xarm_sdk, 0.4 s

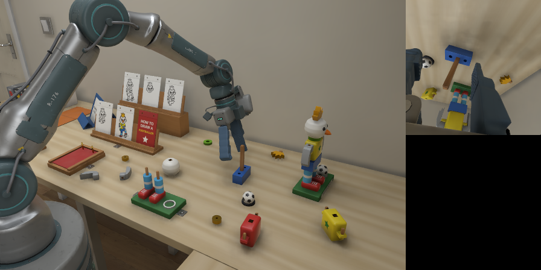R 663 118 842, 22 -26 -94, 76 65 0, 89. Camera 258 -709 1329, 29 86 -43, 94 -33 -3
arm.set_servo_cartesian([662.6, 117.5, 842.1, 179.8, 19.8, 130.5])
arm.set_gripper_position(842)

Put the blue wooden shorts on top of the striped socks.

arm.set_servo_cartesian([669.7, 104.5, 806.1, 179.8, 19.8, 130.5])
arm.set_gripper_position(794)
